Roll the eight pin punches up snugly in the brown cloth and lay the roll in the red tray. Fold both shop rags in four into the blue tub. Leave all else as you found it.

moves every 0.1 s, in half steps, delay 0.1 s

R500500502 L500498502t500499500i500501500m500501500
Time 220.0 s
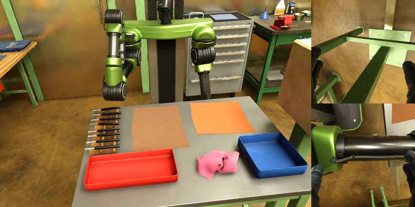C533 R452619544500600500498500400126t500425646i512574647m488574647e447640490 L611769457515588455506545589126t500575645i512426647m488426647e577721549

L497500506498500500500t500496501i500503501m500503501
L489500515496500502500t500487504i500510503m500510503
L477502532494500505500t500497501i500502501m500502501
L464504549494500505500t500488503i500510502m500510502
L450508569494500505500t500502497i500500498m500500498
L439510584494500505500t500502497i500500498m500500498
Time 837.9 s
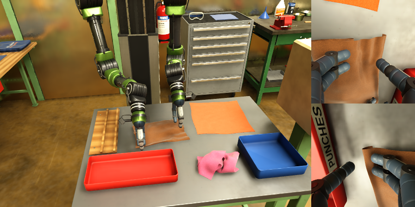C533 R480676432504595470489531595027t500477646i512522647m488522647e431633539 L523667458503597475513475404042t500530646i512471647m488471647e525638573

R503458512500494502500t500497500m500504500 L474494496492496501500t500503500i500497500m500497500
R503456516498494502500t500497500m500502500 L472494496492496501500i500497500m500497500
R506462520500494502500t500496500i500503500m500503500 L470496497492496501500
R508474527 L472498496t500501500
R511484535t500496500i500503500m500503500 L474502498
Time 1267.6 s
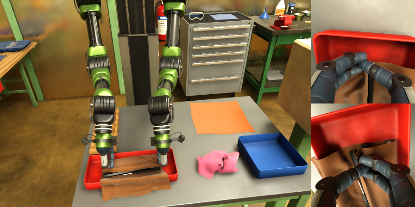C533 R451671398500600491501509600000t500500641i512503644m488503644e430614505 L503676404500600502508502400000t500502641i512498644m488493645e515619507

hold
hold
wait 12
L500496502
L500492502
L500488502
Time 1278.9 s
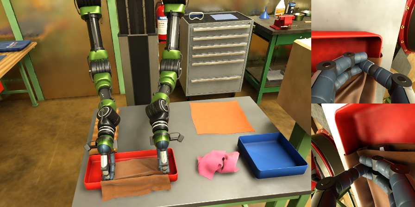C533 R452673387507578437504563578000t500500641i512503644m488503645e427624518 L504673392507586450506450414000t500501641i512498644m488493645e516628521

R499496508t500489504i500507502m500507501 Lt500511504i500491503m500496501
R499496508t500483505i500514503m500513502 L499496508t500516505i500487503m500491501
R499496510t500489504i500511503m500508502 L499494510t500515504i500491502
R499494510t500491501i500515502m500509501 L499492510i500493501m500493501
R499494510t500496500i500514502 L499488508i500495500m500495500
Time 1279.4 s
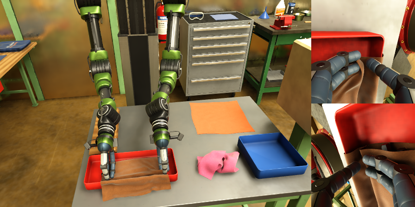C533 R452673388507577437504563578007t500486645i512509645m488511646e427625520 L504673394507586450506450414012t500516645i512486646m488486646e516628522

R499488508t500496500i500516502m500509501 L500484504m500496501
R499486508t500497500i500514502m500508501 L500480504t500501500
R499482508i500513502 L501478506m500499500
R499482508502500500500m500501500 L499480506
R497482506508500501500m500498500 L499484508506500501500
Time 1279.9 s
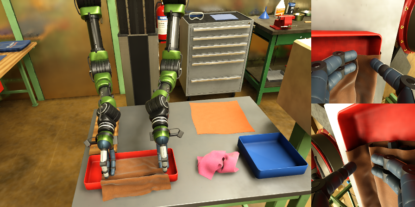C533 R452670390507578437504563578024t500481645i512523647m488521647e426626521 L504670395507586450506450414021t500520646i512482647m488481647e516629523

R497484506516500503500i500499500 L497488508512500501500
R497486506522500502500i500493499 L497490508516500503500
R499488508526500504500i500491499 L495492508518500502500
R499490508526500504500 L493492511518500502500
R499492510526498504500 L491492513518502502500
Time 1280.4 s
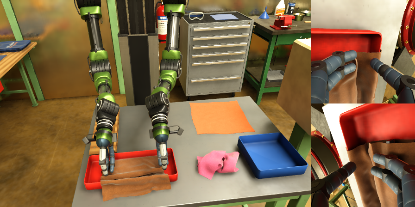C533 R452668391505584446503554584024t500480645i512523647m488519647e427625520 L504668396506590457507456410022t500520646i512481647m488481647e516628522

R497492510526498504500 L489494515518502502500
R497492512528500504500 L489492513518500502500
R497492510528500504500 L489494513518500504500
R497492510528500504500 L489494511520500504500
R497494508526500504500 L491496511520500504500
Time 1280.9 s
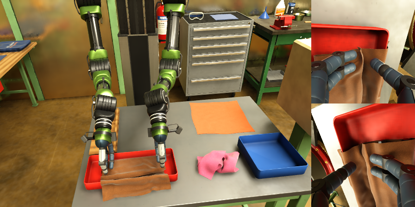C533 R451667393503592462502538593022t500480645i512519647m488519647e428622514 L502667399504595468507468406022t500520646i512481647m488481647e515626518

R497494506526500504500 L493494509520500502500
R497496506526500504500 L495496508518500502500
R496494504526500504500 L497496506518500502500
hold
hold
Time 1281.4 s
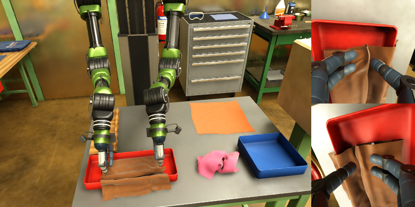C533 R450667394501598480501520598022t500480645i512519647m488519647e429616507 L500666401502598481508481402022t500520646i512481647m488481647e514623514

R500498502504500502500
hold
hold
hold
R502498504502500500500i500499500m500499500 L496498502504500500500m500501500
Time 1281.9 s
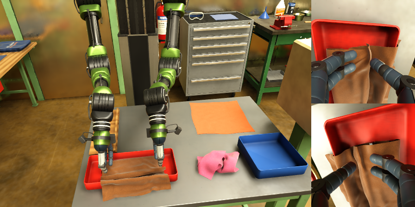C533 R450667394500599485501515599022t500480645i512519647m488519647e430614505 L500666401501599484508484402022t500520646i512481647m488481647e514622512

R505498506506500499500 L490500505506500499500t500499500
R507500511508500499500t500504499i500497499m500496499 L483500508508500501500t500495498i500503499m500503499
R511502515510500499500t500502500i500498500m500498500 L477504510508500501500t500498500i500502500m500502500
R514506521510500499500t500505499i500496499m500496499 L471504513508500501500t500496499i500503499m500503499
R518506525510498499500t500500501i500499500m500499500 L467504515510500501500t500501501i500501501m500501501
